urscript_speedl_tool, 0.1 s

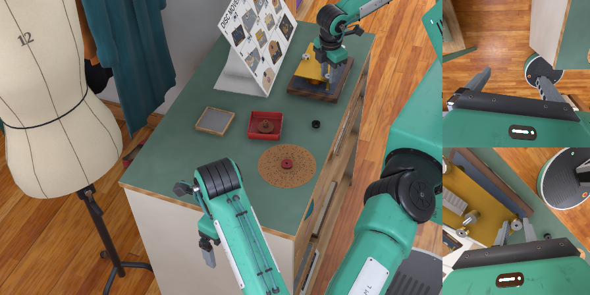R 243 1123 1316, 1 100 0, 48 0 -88, 31. L -73 985 633, 0 100 0, 57 0 82, 110. Base. Camera 1209, -6 73 68, 100 9 0

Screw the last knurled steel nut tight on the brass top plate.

speedl(in_tool([0.001, -0.001, -0.006, -0.01, -0.08, -2.08]), a=5) # right
rq_move(184) # right
speedl(in_tool([0.000, 0.000, 0.000, 0.00, 0.00, 0.00]), a=5) # left
rq_move(0) # left
set_base([0.000, 0.000, 0.00])
